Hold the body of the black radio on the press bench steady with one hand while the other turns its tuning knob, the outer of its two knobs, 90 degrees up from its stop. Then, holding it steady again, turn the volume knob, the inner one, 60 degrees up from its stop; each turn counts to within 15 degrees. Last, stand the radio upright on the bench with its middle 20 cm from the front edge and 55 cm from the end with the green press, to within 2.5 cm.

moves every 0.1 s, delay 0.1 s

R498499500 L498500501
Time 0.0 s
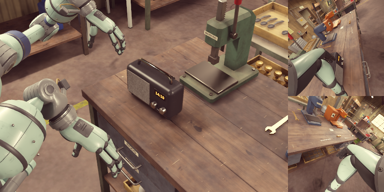C540 R473662386501600500594499467096t515488623i521606624m504606625r487607622e410626321 L465662512499600501406499533096t515512623i521394624m504394625r487393622e395668561

Rm500498500
Ri498500500m500481499r500489501
Ri496500500m500456485r500458494
Ri495500500m502446462r502437467
Rm502461457r503451448
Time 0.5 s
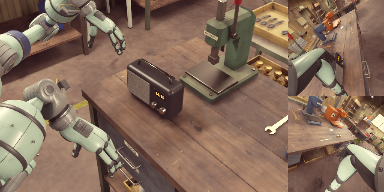C540 R473661386501600500594500467085t515488623i518605624m504570616r487575619e410626321 L465662512499600501406499533096t515512623i521394624m504394625r487393622e395668561

Ri498500500m502484470r502480459
Rr501497481
Rm500499494r500499493
Ri500499500m500500496r500500495
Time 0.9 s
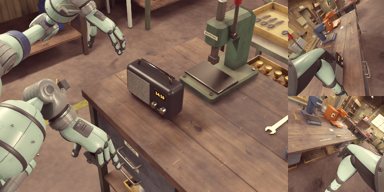C540 R473661386501600500594500467072t515488623i515605624m506544578r490540571e410626321 L465662512499600501406499533096t515512623i521394624m504394625r487393622e395668561

R499501502501501500500t500503501i500496501r500501496 L501499501500499500500
R500503504503502500500t500507501i500494501 L504500501499496500500
R501508506506505500500t500510501i500492501 L510503503498492499500
R502512509510508501500t500511500i500490500 L517506504497488499500
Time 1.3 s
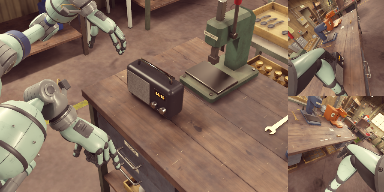C540 R473663387501600503594501465064t515493624i515600625m506544575r490540566e411628322 L467663512499600500404499529096t515512623i521394624m504394625r487393622e395667562

R502516512513509502500t500510500i500490500 L522508505497484499500
R503517514514510501500t500510500i500490500 L524508505497483499500
R503518514514511501500t500510500i500490500 L524508506496483499500
R503518513514511501500t500511500i500489500 L523508506496482498500
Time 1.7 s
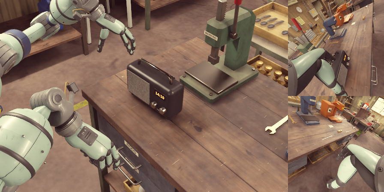C540 R475670393500598522588510453044t515506624i515586625m506544575r490540566e413635322 L477666514500600495400501506096t515512623i521394624m504394625r487393622e397665562

R503517514514511501500t500511500i500495500 L523508506496482498500
R503517514514511501500t500503500i500495500 L524507506496483499500
R503518514514511501500t500502500i500496500 L524507505497483499500
R502518513515510501500t500498500i500499500 L524508505497482498500
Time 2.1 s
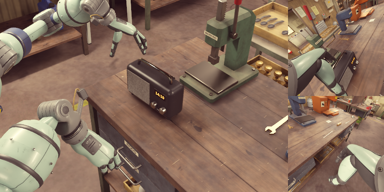C540 R477677399504591542578523442030t515516624i516577625m506544575r490540566e414644323 L488670517504599490402502479096t515512623i521394624m504394625r487393622e402660561

R502518513515510501500t500509499i500491499m500500498r500500499 L524508506496482498500
R502518513514511502500t500501500i500499500m500499500r500499500 L524508506496483499500
R502519515514511502500t500503500i500497500r500500501 L524508505497483499500
R503519515514511501500t500498500i500503500m500500501r500500501 L523508505497482498500
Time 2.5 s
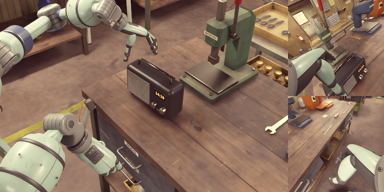C540 R479685405510580560568539437023t515519624i516573625m506543574r490540566e415654324 L500674519508599487411501454096t515512623i521394624m504394625r487393622e408653560

R502519514514511501500 L521507505497484498500
R502518514514511501500 L519506504497486499500
R502518514514510501500 L514504503497489499500
R502518514514510501500 L508502503498493499500
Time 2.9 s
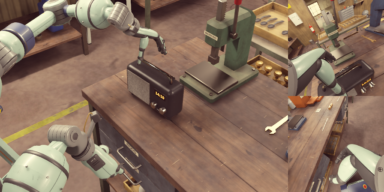C540 R482694413520564574555555437026t515518624i516575625m506543574r490540566e414665325 L510678521514598485425500433096t515512623i521394624m504394625r487393622e414647558

R501519515514511501500 L503501502
R501519515514511501500 L500500501500499500500
R502519515514511501500 L498499500
R502519515514511501500
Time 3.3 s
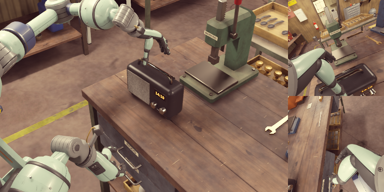C540 R483701419530550581546567442026t515518624i516575625m506543574r490540566e412677328 L511678521514598485428500431096t515512623i521394624m504394625r487393622e415646558

R502519515514511502500
R502518516514510501500
R501517515513510501500 L498499501
R501515512511509501500
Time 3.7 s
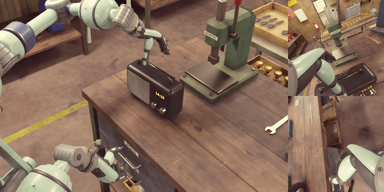C540 R485709425543533584535580451026t515518624i516575625m506543574r490540566e408689333 L511678521514598485428500431096t515512623i521394624m504394625r487393622e415646558

R500511509509507501500
R500507507506504500500
R499503504503502500500
hold
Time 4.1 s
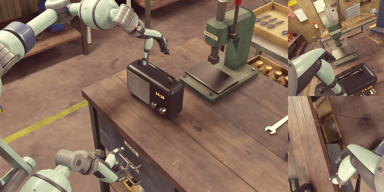C540 R486713429550524583530585458026t515518624i516575625m506543574r490540566e406694336 L511678521514598485428500431096t515512623i521394624m504394625r487393622e415646558

hold
hold
hold
hold
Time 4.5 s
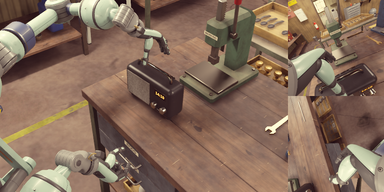C540 R486713429550523583530586458026t515518624i516575625m506543574r490540566e406694336 L511678521514598485428500431096t515512623i521394624m504394625r487393622e415646558

R498499501 L497498501
L496498501
hold
R498499500 L498499501
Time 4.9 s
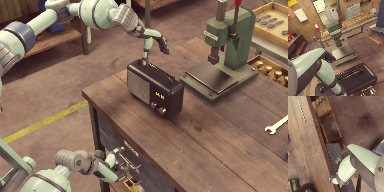C540 R486713429550523583530586458026t515518624i516575625m506543574r490540566e406694336 L511678521514598485428500431096t515512623i521394624m504394625r487393622e414646558

R498499500
L498501501
L498506500
L497514499
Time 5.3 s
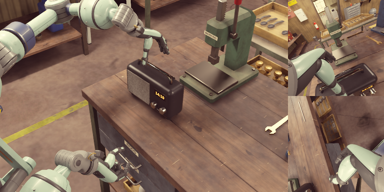C540 R486713429550523583530586458026t515518624i516575625m506543574r490540566e406694336 L511679521514598485428500431096t515512623i521394624m504394625r487393622e414646558

L496521498
L496526498
L497521499
L497514500
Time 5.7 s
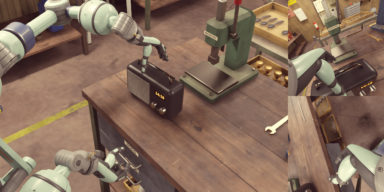C540 R486713429550523583530586458026t515518624i516575625m506543574r490540566e406694336 L510688520514598485428500431096t515512623i521394624m504394625r487393622e413648558

L497506500
hold
hold
hold
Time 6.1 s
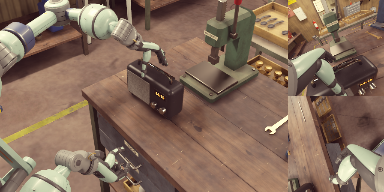C540 R486713429550523583530586458026t515518624i516575625m506543574r490540566e406694336 L510691520514598485428500431096t515512623i521394624m504394625r487393622e413649559

L499502501
L499507500
L499512500
L498515501
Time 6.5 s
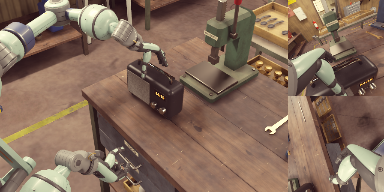C540 R486713429550523583530586458026t515518624i516575625m506543574r490540566e406694336 L510693520514598485428500431096t515512623i521394624m504394625r487393622e413649559

L498515501
L498513500
L498508501
L498504501
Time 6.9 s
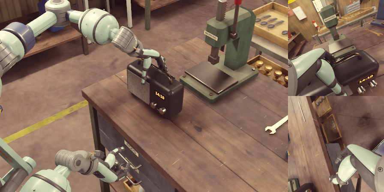C540 R486713429550523583530586458026t515518624i516575625m506543574r490540566e406694336 L510700520514598485428500431096t515512623i521394624m504394625r487393622e413649559

L498502501
hold
hold
hold
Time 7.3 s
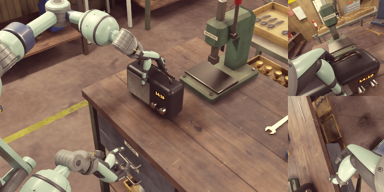C540 R486713429550523583530586458026t515518624i516575625m506543574r490540566e406694336 L510700520514598485428500431096t515512623i521394624m504394625r487393622e413650559

Lt500497501m500503500r500504500
Lt500496501m500505500r500505500
Lt500495501m500505500r500505500
Lt500495500m500505500r500505500
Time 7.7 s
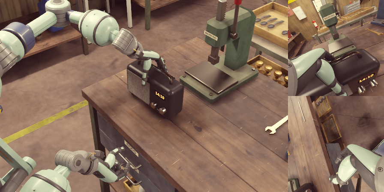C540 R486713429550523583530586458026t515518624i516575625m506543574r490540566e406694336 L510700520514598485428500431096t515509624i521394624m504398625r488398622e413650559

Lt500494500m500505500r500505500
Lt500495500m500505500r500505500
Lt500494500m500505500r500505500
Lt500499500m500501500r500501500
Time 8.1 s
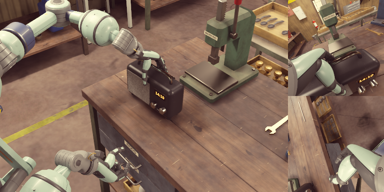C540 R486713429550523583530586458026t515518624i516575625m506543574r490540566e406694336 L510700520514598485428500431089t515502624i521394624m504403625r488403621e413650559

Lt500486501i500508502m500504500r500502500
Lt500473500i499516504m500508500r500503501
Lt501462497i499519504m500512500r500506501
Lr500507501
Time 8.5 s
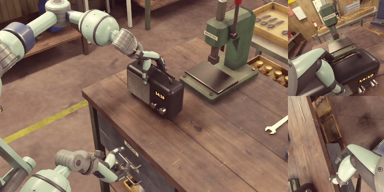C540 R486713429550523583530586458026t515518624i516575625m506543574r490540566e406694336 L510700520514598485427500431084t515499624i521398625m504403625r487403622e413650559

R499500501 L498497500t502462496i500518504m500514500
R499501502501501500500 L498494500
R499504504503502500500 L497486497i499520504
R499506506504503500500 L496475492
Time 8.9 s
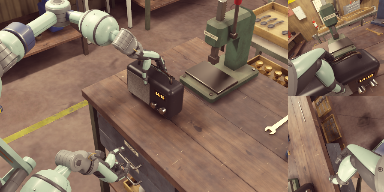C540 R486714429551522583530586459026t515518624i516575625m506543574r490540566e405696336 L510700520514598485428500431084t515499624i521397625m504404626r487404622e413649559

R501508509506505500500 L495470481500501499500
R504510513508506501500 L492472466500502499500i500518503m501512499r501505500
R509512515508506501500 L489482455500503500500
R513511518507505500500 L489490450500503500500
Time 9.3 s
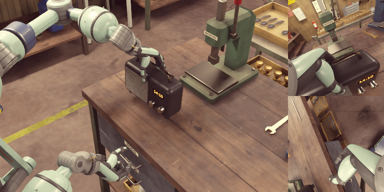C540 R490719435557514581525591466026t515518624i516575625m506543574r490540566e404701343 L508691507514598485426500433085t514501624i521398625m504405626r487405622e419643556

R515509519505504500500 L488497449500503500500
R514504517503503500500 L488500451500503500500
R512501513502502500500 L489503458499503501500
R509500510 L491506466e530474470
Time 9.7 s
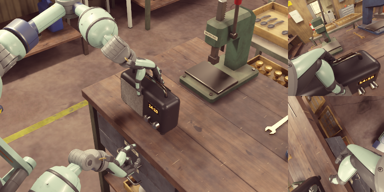C540 R496721441561510579524592470026t515518624i516575625m506543574r490540566e406703352 L504692488514598485423501436085t514501624i522398625m504406626r488405622e430632547

R506500508 L493506477500501500500e524478474
R503499505 L495504487500501500500e518485479
R500498503 L496501495
hold
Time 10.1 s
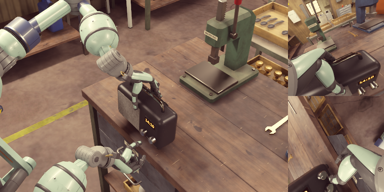C540 R499722444561509579523593471026t515518624i516575625m506543574r490540566e408702355 L503696478513598484422500437085t514501624i522398625m504406626r488405622e435626542

L497495501t504459496i498517503
R498499500
hold
hold
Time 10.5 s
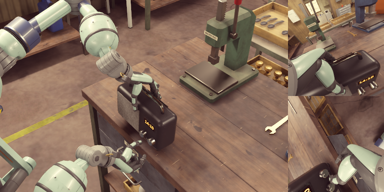C540 R500722444561509579523593471026t515518624i516575625m506543574r490540566e408702355 L502696478513598484422500437085t515501624i520398625m504406626r488405622e435626542

hold
R496498500
L498494501
hold
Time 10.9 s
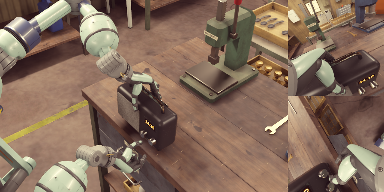C540 R499722444561509579524593471026t515518624i516575625m506543574r490540566e408702355 L503696478513598484422500437085t515501624i520398625m504406626r488405622e435626542

hold
L497496501
hold
R499498501 L497497501500500499500
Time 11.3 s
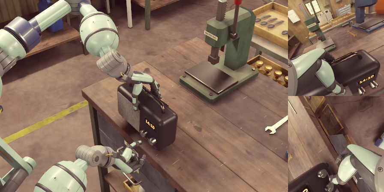C540 R499722444561509579524593471026t515518624i516575625m506543574r490540566e408702355 L503696478513598484422500437085t515501624i520398625m504406626r488405622e435626542

R501498501 L497499501
R505497503 L498502501500501499500
R508497504e511487506 L498504501500501498500e509495490
R509497505e513484506 L498505502e510493488
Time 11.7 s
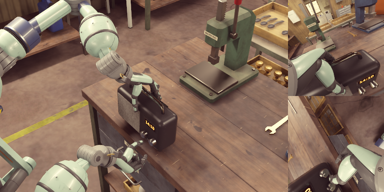C540 R502721445561509579524593471026t515518624i516575625m506543574r490540566e410700357 L503699478514598484422501438085t515501624i520398625m504406626r488405622e436627541

R509498505e512485507 L498503501499500498500e510493488
R507498505e511487508 L498502501500500498500e510495489
R505498506e510487508 L497503501t503459496i500516503m501510499r500505500e510497489
R504499505e509488507 Le510498490
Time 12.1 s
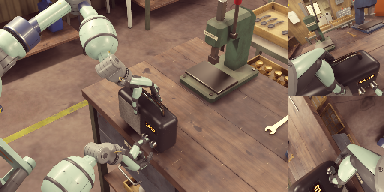C540 R506721447561509579524593471026t515518624i516575625m506543574r490540566e414695359 L503700478517597484422503438085t516501624i520398625m504406626r488405622e436626541

R503500504e508489505 L498504502500500500500
R501500503e507490504
Re506491503
R499499501
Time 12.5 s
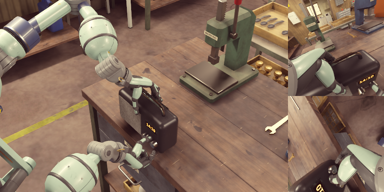C540 R508721449561509579524593471026t515518624i516575625m506543574r490540566e416691359 L503700478518597483422504438085t516501624i521397625m504406625r487406621e436626541

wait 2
Lt501459496
Rt500502500
R499498501t500505500i500496500
R500497501e505492503
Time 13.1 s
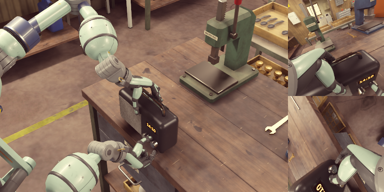C540 R508721448561509579524593471025t515519624i516575625m506543574r490540566e416691359 L504700478518597484422504438085t516501624i521397625m504406625r487406621e436626541

Rt500504500e505492502
Rt500503500i500497500
R498500501500500500500t499503500i499497500
Rt499503500
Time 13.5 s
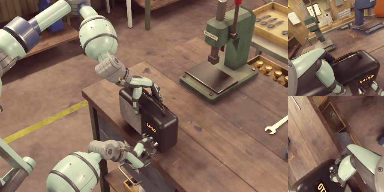C540 R508720449561509579524593471017t515525624i516570625m506543574r490540566e417689359 L504700478518597484422504438085t516501624i521397625m504406625r487406621e436626541

Rt500503500i500497500
Rt500503500i500497500
Rt500503500i500496500 Lt500459496i500515504r500506501
Rt500501500
Rt500504499i500496499r500500499
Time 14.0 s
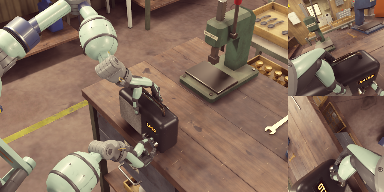C540 R509720449561509579524593471013t515527624i515567625m506543574r490540566e417689359 L503700478518597484422504438084t516499624i522398625m504404625r487404622e436626541

Rt502517495i503484495m500500497r500500497 Lt499460496i499515503m500513500r500506501
Rt503529489i504473489
Rt504532487i505470487m500500497r500500497 L496503502
Rm500500497r500500497
Ri506470487m500500497r500500497
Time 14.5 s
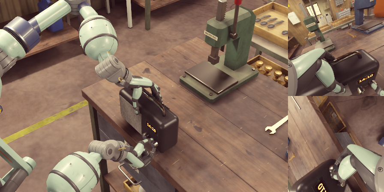C540 R509720449561509579524593471009t515530624i515565625m506544570r490540562e417689359 L503700478517597484422504438083t516499624i521398625m504404625r487404622e436626541

R497500500t503531487m500500497r500500497
Rm500500497r500501497
R498500500
Rm500500497r500501498
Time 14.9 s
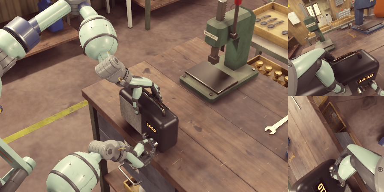C540 R508720449561509579524593471009t515530624i515565624m506544566r490541558e417689359 L503700478518597484422504438083t516499624i521398625m504404625r487403622e436626541

R498500500
Rt503529489i505474490m500500497r500501498
R498500500503500503500t502521493i503481494r500501498e504493501
R497501500509500507500t502523492i501480493m500501498e507486497
R497501500513500511500t502526490i498478491r500501499e508482495
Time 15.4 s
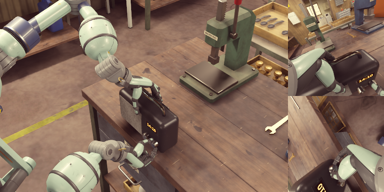C540 R509720449561508579521594475009t515529624i519564625m506544563r490542556e418687358 L503700478518597484422504438083t515499624i521398625m504404625r487403622e436626541

R496501500515500512500t505530488i502475489
R496501500515500512500t507533486i504473488m500501500
R496501501515499512500e501499502
R496500501515499513500e503495502
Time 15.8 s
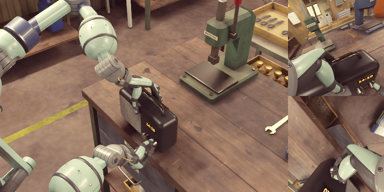C540 R508720449560501580504600496010t513529624i516563624m506545562r490543555e419685356 L503700479518597484422504438083t514499624i521398625m504403625r487403622e436626541

R497499500515499512500e501499504
R497499500515500512500e500503506 Lt503462496i499514503m501515499r501507501
R497499500515500512500t506529488i503475490e499505508
R497499500514500512500t506526490i503478491e499507511
